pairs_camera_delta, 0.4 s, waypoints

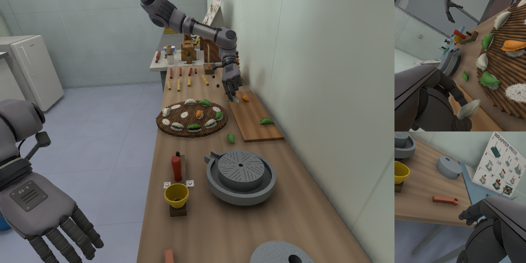R -234 191 412, 4 84 55, 88 23 -42, 96, tips 15 -12 123, 26 105 124, 5 106 125, -16 106 122, -40 102 103. L 156 -148 953, 35 91 24, 31 -35 88, 7, tips 15 -30 124, 22 -62 125, 5 -43 68, -12 -41 61, -27 -39 55. Base. Camera 483, -4 -84 -54

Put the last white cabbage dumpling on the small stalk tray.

R: position x=+0 y=+0 z=+0 | L: position x=-53 y=+2 z=+18 rotation rx=+1.2 ry=+22.9 rz=+15.5 grip=-7 thumb thumb_x=+1 thumb_y=-3 thumb_z=-1 index index_x=+0 index_y=+4 index_z=+0 middle middle_x=+0 middle_y=+0 middle_z=+0 ring ring_x=+0 ring_y=+0 ring_z=+1 little little_x=+0 little_y=+0 little_z=+0 | base forward=+0 left=+0 turn_left=+0.0
